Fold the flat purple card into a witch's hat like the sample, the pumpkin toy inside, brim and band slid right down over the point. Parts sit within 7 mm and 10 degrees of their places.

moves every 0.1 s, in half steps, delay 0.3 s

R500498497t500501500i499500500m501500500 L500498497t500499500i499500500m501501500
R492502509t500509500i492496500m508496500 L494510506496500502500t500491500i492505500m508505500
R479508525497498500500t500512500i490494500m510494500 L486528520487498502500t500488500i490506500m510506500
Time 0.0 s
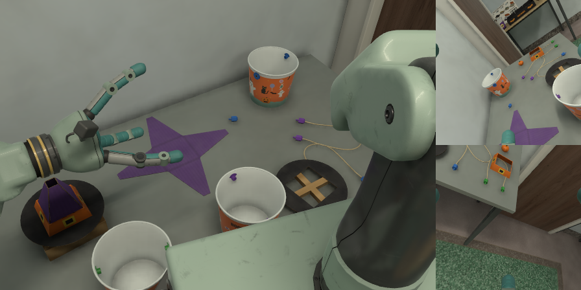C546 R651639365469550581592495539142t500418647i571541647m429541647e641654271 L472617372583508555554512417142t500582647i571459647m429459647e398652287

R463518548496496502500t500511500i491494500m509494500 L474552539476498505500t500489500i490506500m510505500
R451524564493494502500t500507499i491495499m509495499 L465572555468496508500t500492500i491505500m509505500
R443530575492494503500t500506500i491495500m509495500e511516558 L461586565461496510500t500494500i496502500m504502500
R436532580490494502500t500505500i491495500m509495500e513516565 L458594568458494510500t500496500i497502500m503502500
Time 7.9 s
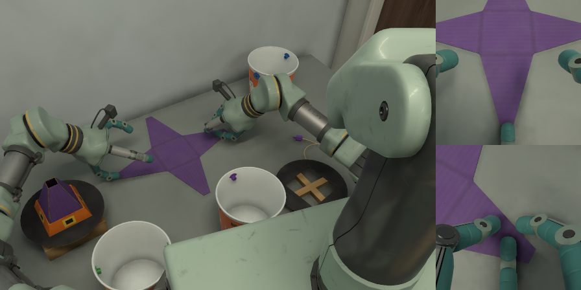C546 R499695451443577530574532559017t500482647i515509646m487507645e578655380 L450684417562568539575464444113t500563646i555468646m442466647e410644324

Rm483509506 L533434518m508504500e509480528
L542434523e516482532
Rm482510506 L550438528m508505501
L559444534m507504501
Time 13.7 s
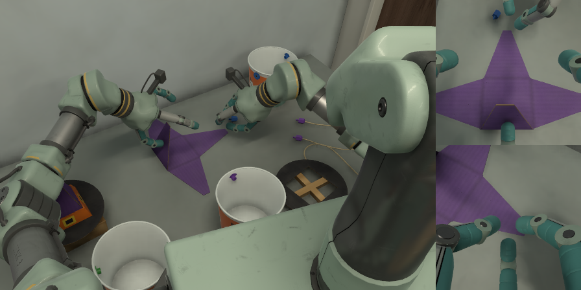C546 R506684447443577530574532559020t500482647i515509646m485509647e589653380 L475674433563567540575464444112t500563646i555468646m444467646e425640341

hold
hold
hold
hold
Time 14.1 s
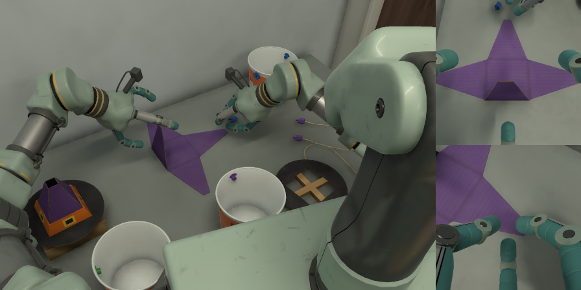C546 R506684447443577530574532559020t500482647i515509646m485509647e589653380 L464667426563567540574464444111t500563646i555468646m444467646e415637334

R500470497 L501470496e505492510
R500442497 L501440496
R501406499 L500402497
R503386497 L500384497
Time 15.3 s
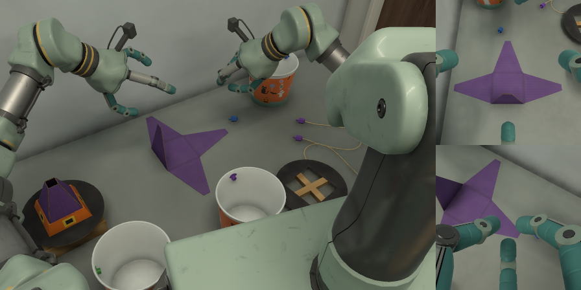C546 R506651447443577530575532558020t500482647i515509646m485509647e590636389 L464642427563567539574463444111t500563646i555468646m444467646e412624338

hold
hold
L500498497 B499497506
B497492516
B494486529
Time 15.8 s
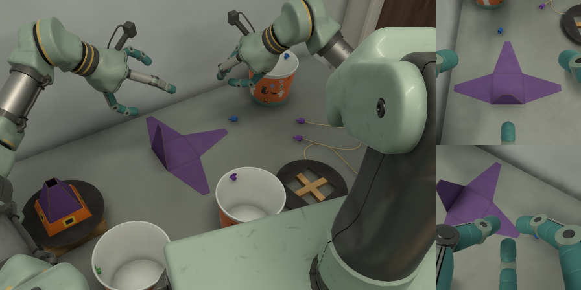C546 R506649447443577530575532558020t500482647i515509646m485509647e590634390 L464642427563567539574463444111t500563646i555468646m444467646e412624338

B491480540
R507496496 B489474551
B488470560
B487466568
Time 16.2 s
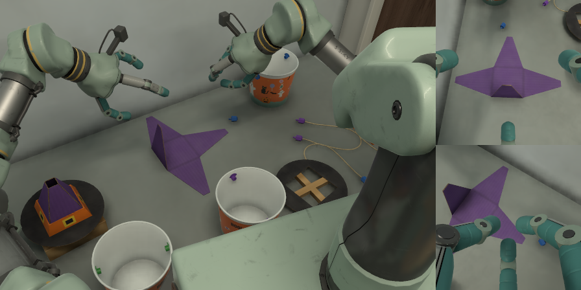C546 R502649446442577528572532562020t500482647i515509646m485509647e588634393 L460642424561567542577463447111t500563646i555468646m444467646e413624332

B486463574
B486460579
B485459581
B485459582
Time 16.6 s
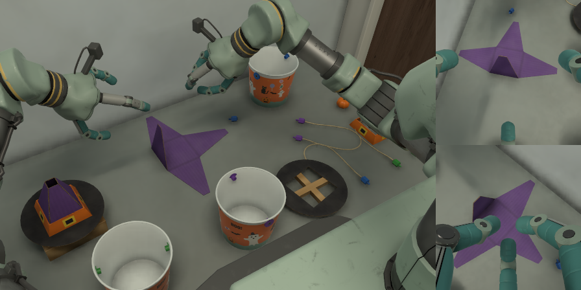C546 R486649437438577516559532574020t500482647i515509646m485509647e582634401 L449642407552567553585463463111t500563646i555468646m444467646e418624312

B485460581
B486461578
B486463573
B487466567
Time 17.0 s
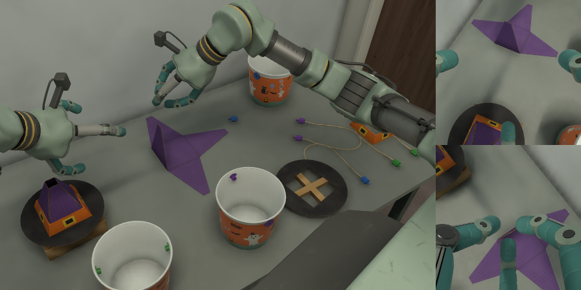C546 R471649425436577503542532585020t500482647i515509646m485509647e571634410 L441642389540567562591463481111t500563646i555468646m444467646e432624286

B489471559
B491476549
B492481538
B494487527
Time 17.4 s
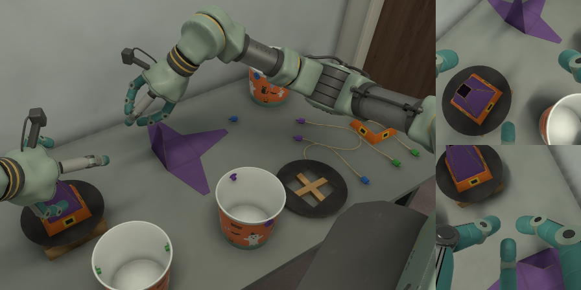C546 R456649408437577488521532592020t500482647i515509646m485509647e558634416 L436642366524567570593463503111t500563646i555468646m444467646e449624266

B497493515
hold
hold
hold
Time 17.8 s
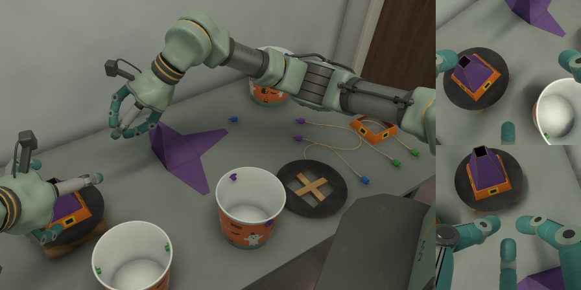C546 R451649400438577482512532594020t500482647i515509646m485509647e551634418 L436642356517567572592464512111t500563646i555468646m444467646e460624256

hold
hold
hold
hold
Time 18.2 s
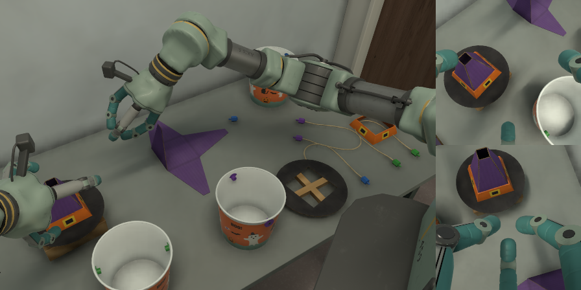C546 R451649400439577481512532594020t500482647i515509646m485509647e550634418 L435642355517567572592463513111t500563646i555468646m444467646e461624256

hold
hold
R501502499 L503502497
R504514498e496516496 L504514498e500516506
R504532498e496534496 L504532498e500534506
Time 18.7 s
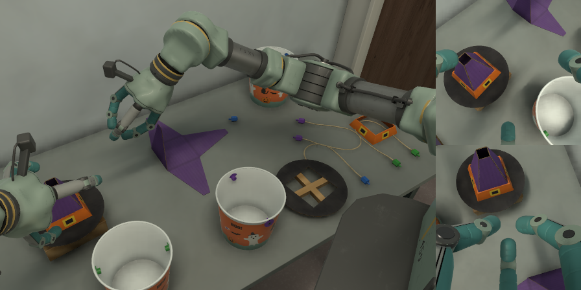C546 R451649400439577481512532594020t500482647i515509646m485509647e551634418 L435642355517567572592463513111t500563646i555468646m444467646e461624255

R504552498e496552496 L503552500e502552507
R501562499e496560496 L501562499e502558507
R500558500e496558496 L501558499e502556507
R501550499e494552497 L501550499e500552506
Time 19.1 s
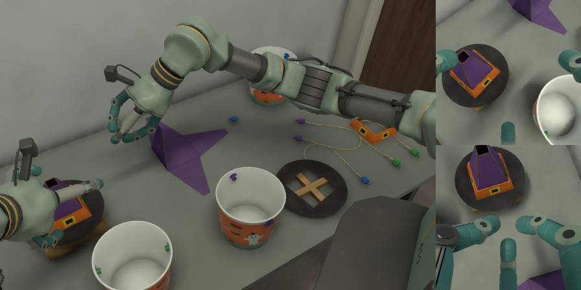C546 R451651400439577481512532594020t500482647i515509646m485509647e551636418 L435644355517567572592463513111t500563646i555468646m444467646e461626255

R501544499e494550497 L503544497e499550507
R503538497e493546499 L504536498e497546509
Re493532499 L504524498
hold
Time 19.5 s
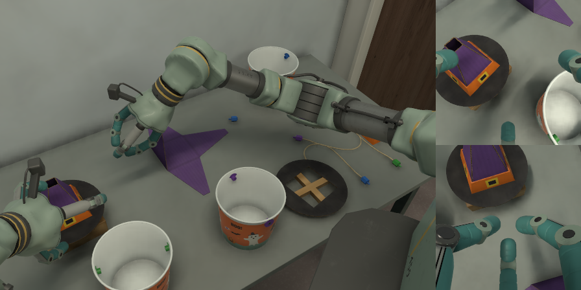C546 R451662400439577481512532594020t500482647i515509646m485509647e551646418 L435656355517567572592463513111t500563646i555468646m444467646e461636255

R503498500
L501496499
hold
hold
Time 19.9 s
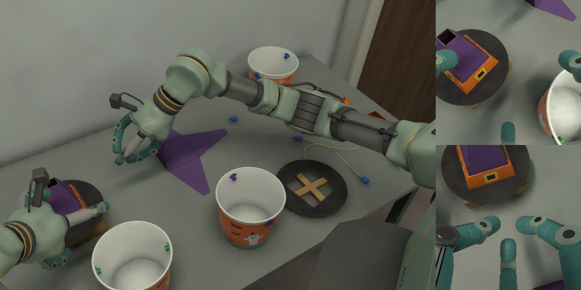C546 R451666400439577481512532594020t500482647i515509646m485509647e551652418 L435660355517567572592463513111t500563646i555468646m444467646e461642255

hold
R507484510495508490500t500493500i507504500m494504500 L499480480t500494500i493504500m507505500
R515470522491518480500t500492500m493504500 L498462465499498499500t500489500i489506500m511507500
R522456540489530468500e481420517 L506440464497488489500i489506500m511507500
R531456554486538459500e479404519 L521432481494474475500t500493500i489506500m511506500
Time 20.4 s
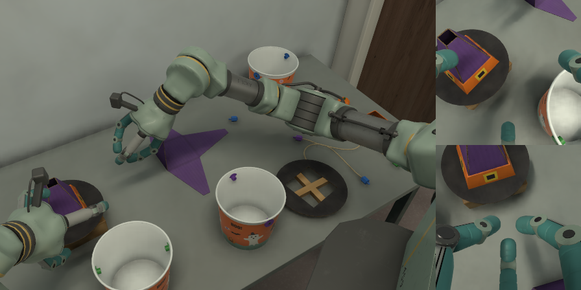C546 R451666400439577481512532594020t500482647i515509646m485509647e551652419 L435660355517567572592463513111t500563646i555468646m444467646e461642256

R540466568486544454500e482404516 L538430506489462462500t500496500i489506500m511506500
R546480579486546454500 L550436526485454455500t500495500i490506500m511506500
R546494582489548454500 L558452541485450452500t500494500i490506500m510506500
R546502582492550454500e480426498 L563466546483448451500t500488500i490506500m510506500
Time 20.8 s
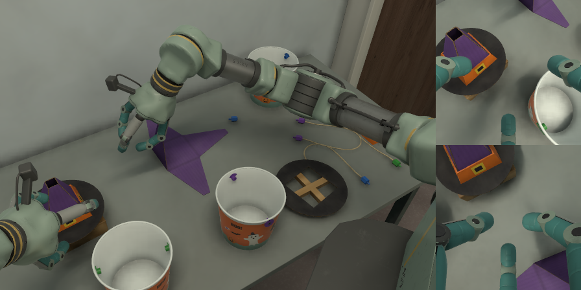C546 R454662405448584485529534590035t500474647i522513646m478513647e548642421 L436653351516567572589459518085t500552646i543475646m457475646e460639252

R543516577496552455500 L566488549486448451500t500488500i496502500m504502500
R539532567497550456500 L571502550486448451500t500488500i496502500m504502500
R531550552500544462500e467470477 L571514550486448451500t500498500i496502500m503502500
R522560538502536469500 L572520552486446451500t500492497i485509495m514508495
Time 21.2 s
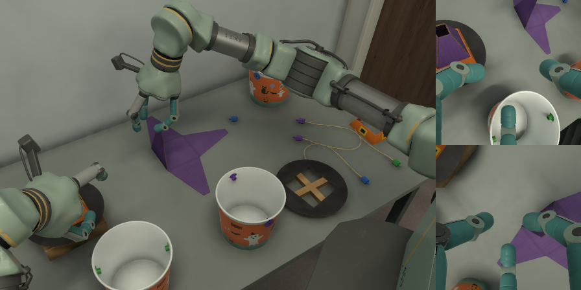C546 R462660418468594489559529575035t500474647i522513647m478513647e547629423 L444644356515569570568441544060t500544646i530482646m469482646e460635256

R515564522 L572522552486446451500t500498500i499501500m501500500
R509562511503512491500 L575522552486446451500t500490498i491505497m509505497e520538563
R506556503 L573522550487446452500t500501501i506496502m495497502
R504544498 L572524552487444452500t500501501
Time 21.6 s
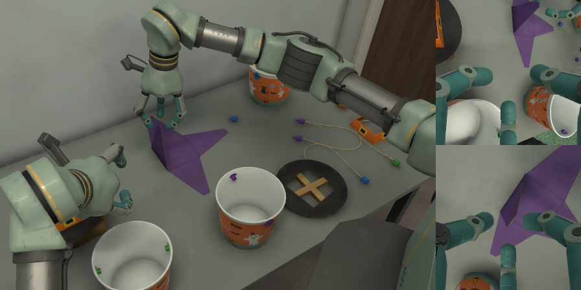C546 R467667428488599494582513556035t500474647i522513647m478513647e543622421 L455646364514571569534431565043t500534646i523486645m476486645e461638264

R503528497 L568530548486444454500m494497502
L562540545486444454500t500500501
L556550540487444455500
L552558535489444454500
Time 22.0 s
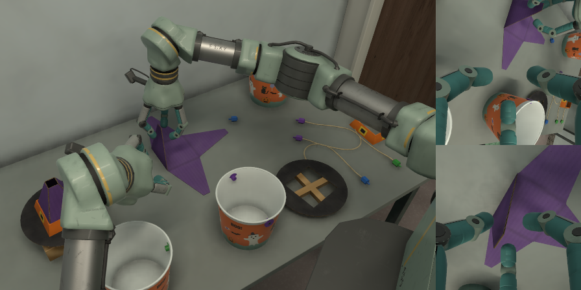C546 R468678430492600495585509552035t500474647i522513647m478513647e542627420 L468650374512573567488434574042t500530646i524486646m476486646e464644274

L548566531489444454500e530546529
L545568529489444456500e526536522
L537562524490450461500e517524514
L532552519492458468500e513518512
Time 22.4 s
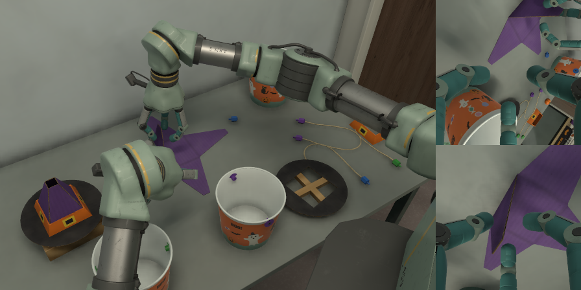C546 R468679430492600495585509552035t500474647i522513647m478513647e543628420 L477659381511575565450448569044t500530647i526485646m474485646e469651282

L520532511495474479500e509510508
L510516504497486489500e503502506
Le502500504
hold
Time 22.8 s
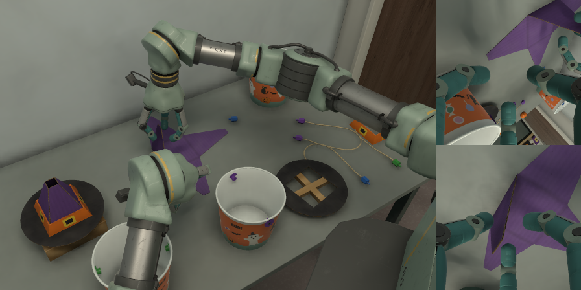C546 R468679430492600495585509552035t500474647i522513647m478513647e543628420 L483669385510576564425463555044t500530647i526485646m474485646e473656285

hold
hold
L501496499
hold
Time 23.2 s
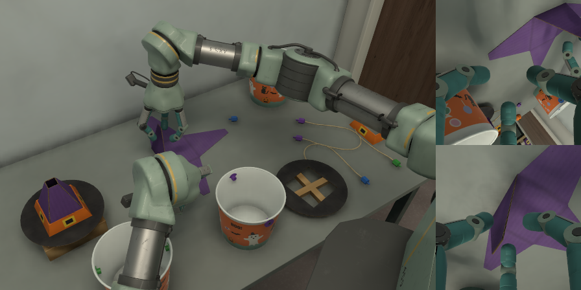C546 R468679430492600495585509552035t500474647i522513647m478513647e543628420 L484671386510577563420468551044t500530647i526485646m474485646e473657286

R503496494 L500496497
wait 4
R497498494499498501500t500506500i496497500m505497500
R493498493
Rt500506500i496497500m505497500
R497496494499500501500t500506500i496498500m505497500
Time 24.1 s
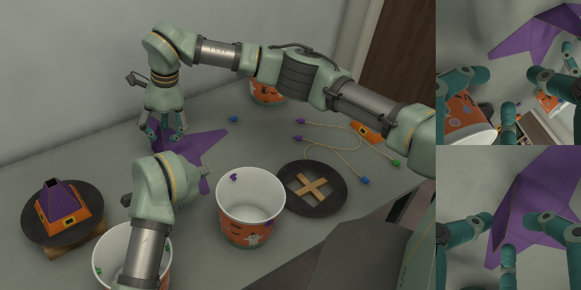C546 R468679430492600495585509552035t500474647i522513647m478513647e543628420 L483671386510577563420468551044t500530647i526485646m474485646e473656286

Rt500506500i496498500m505497500
Rt500506500i496498500m505497500
Rt500506500i495498500m505497500
Rt500506500i495498500m505497500
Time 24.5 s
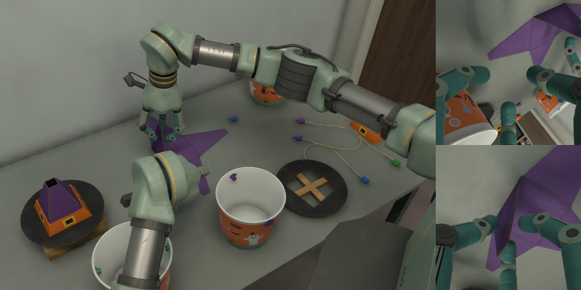C546 R467679429491599494584510553022t500482647i517510647m483510647e542628419 L483671386510577563420468551044t500530647i526485646m474485646e473656286

Rt500506500i495497500m505497500
Rt500506500i495497500m505497500
Rt500501499i495497500m501499499
Ri495496499
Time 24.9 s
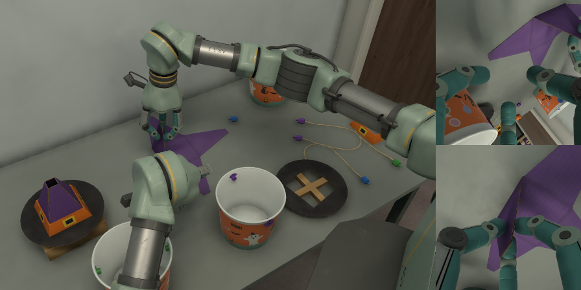C546 R467679429491599494584511553011t500488647i513508647m489507647e542628419 L483671386510577563420468551044t500530647i526485646m474485646e473656286

Rt500504498i498498498m503497498
Rt500510496i495496496m508494496
Rt500513494i491494493m513492493
Rt500515493i487491492m515490491
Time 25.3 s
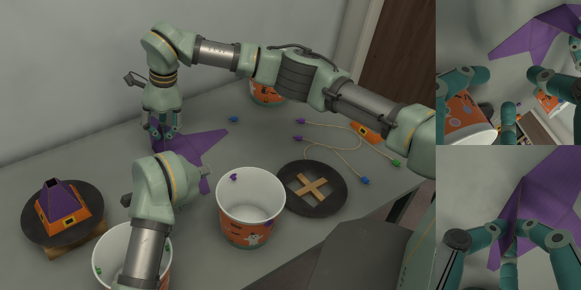C546 R467679429491599494584511553004t500490648i508505648m491506647e542628419 L483671386510577563420468551044t500530647i526485646m474485646e473656286

Rt500514493i488490492
Rt500513493m512489491
R503496497500506500500
R504492496500516500500
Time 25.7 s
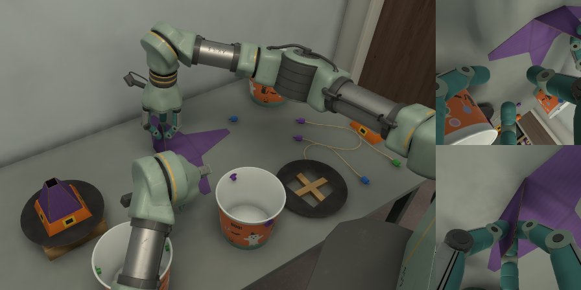C546 R467679429491599494584511553000t500493647i507506646m494505647e542628419 L483671386510577563420468551044t500530647i526485646m474485646e473656286

R513492493500530500500
R525492482500544500500e525508518
R537494472500554500500e536514526
R547496462500556500500
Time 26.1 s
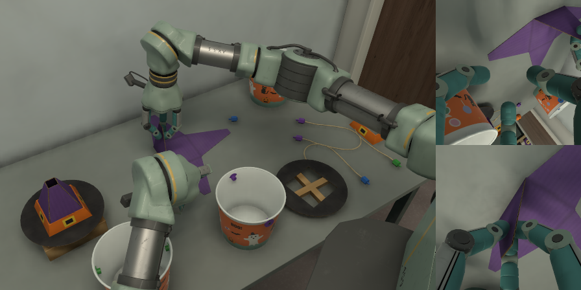C546 R467679429491599494586511550000t500493647i507506646m494505647e542628419 L483671386510577563420468551044t500530647i526485646m474485646e473656286

R551496460500556500500
R553498462500556500500e542510526
R546496469500556500500
R535498478500550497500
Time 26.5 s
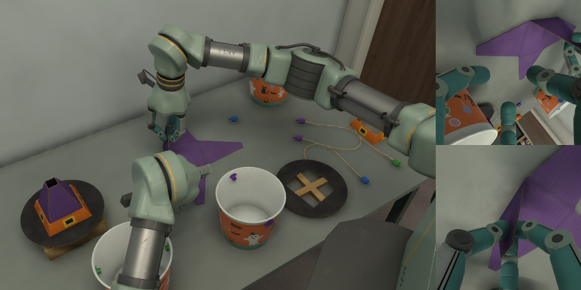C546 R472679426489599497596511526000t500493647i507506646m494505647e548630424 L484671386510577563420468551044t500530647i526485646m474485646e473656286

R522498488499538499500
R511500494499524499500i489489492m511488492e499494501
Re497494500
hold
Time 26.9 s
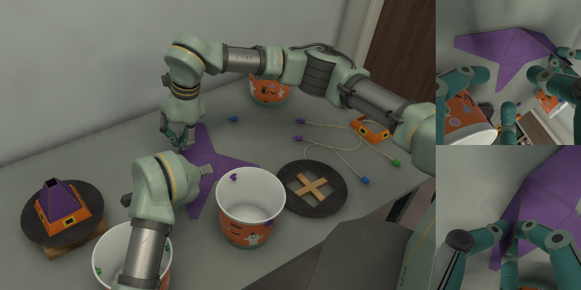C546 R479679422489599500599511499000t500493647i507506646m494505647e555632428 L484671386510577563420468551044t500530647i526485646m474485646e473656286

R501498499
hold
hold
hold
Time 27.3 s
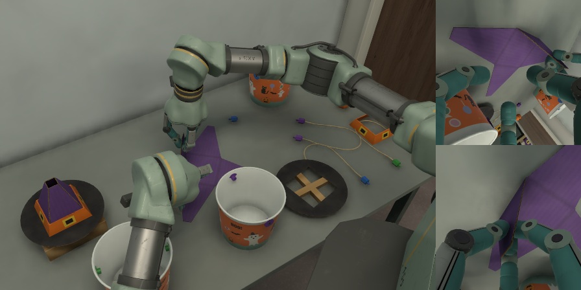C546 R481679421490599501598510485000t500493647i507505646m494505647e556631428 L483671386510577563420468551044t500530647i526485646m474485646e473656286

Rt500511494i492492494m508491494
Rt500504498i497497498m503497498
Rt500499500i501500500m499500500
Rt500498500i502501500m498501500
Rt500497500i503501500m497501500
Rt500497500i504502500m496502500
Rt500490499i509504500m492504500
Rt500492499i506503500m493503500
Rt500495499
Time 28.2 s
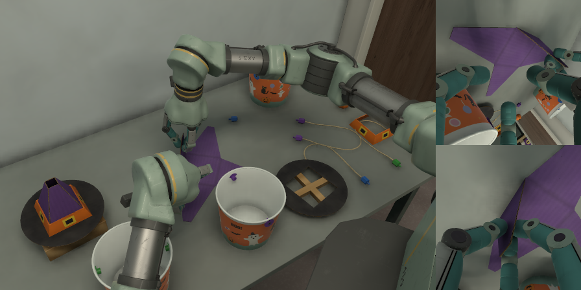C546 R481679421490599501598510485005t500489648i509506646m492506647e556631428 L483671386510577563420468551044t500530647i526485646m474485646e473656286

Ri501500500
R501496496t500501500
R501490496
R503480497
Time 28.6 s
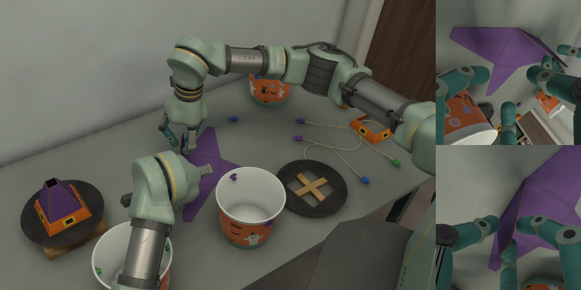C546 R481679421490599501598510485021t500481647i515510646m485509647e556631428 L483671386510577563420468551044t500530647i526485646m474485646e473656286

R506462497
R506446497
R507438496
R507442496
R506458497
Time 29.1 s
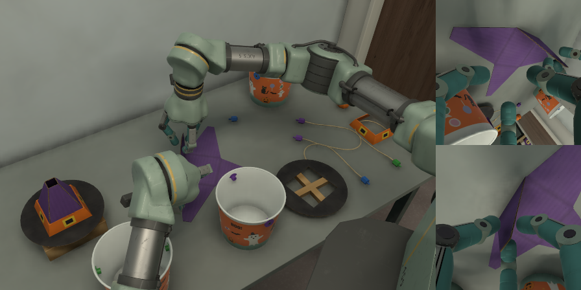C546 R481678421490599501598510485021t500482647i516509646m484510647e556630429 L483671386510577563420468551044t500530647i526485646m474485646e473656286

hold
hold
hold
hold
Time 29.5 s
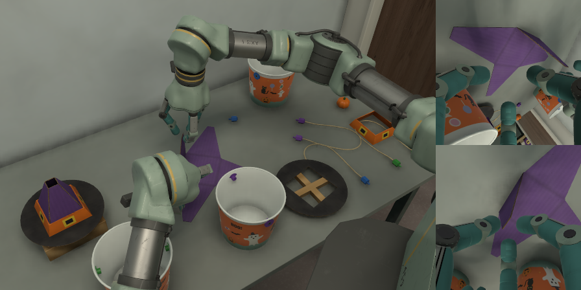C546 R482668421489599501598511485021t500482647i516509646m484510647e556624429 L484671386510577563420468551044t500530647i526485646m474485646e473656286

R504498507500486506500t500492500i507504500m493503500 L501468499499514501500t500491500i494504500m506504500
R506502517499472510500t500483500i514508500m486508500 L504446501499530501500t500488500i491506500m510505500
R511506529498456517500t500477499i520511500m480511499 L509454511496550502500t500492500i491506500m509505500
R512510539496444521500t500475499i523513500m477513499 L516492518496562502500t500494497i492505497m508504497
